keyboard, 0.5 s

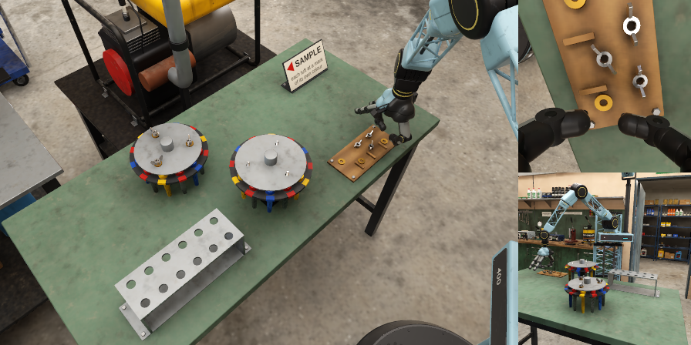R 414 990 887, 0 100 0, -45 0 89, 27, tips 0 -26 158, 30 123 158, 0 24 160, -30 125 157. Base. Camera 1036, 0 80 59, 100 0 0

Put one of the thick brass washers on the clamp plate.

> a2 f25 s1 x1
